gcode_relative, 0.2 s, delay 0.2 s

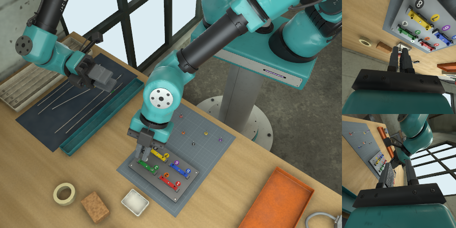R 640 -247 1033, 0 100 -1, 17 1 99, 30. L 739 -81 953, 45 -9 -89, -14 98 -16, 8. Camera 1000 149 1630, -49 -27 -83, -49 87 0

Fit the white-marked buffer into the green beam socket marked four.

T2 G91 G1 X0.2 Y-0.3 Z-11.0 A2.7 B-0.7 C0.7 S0.0
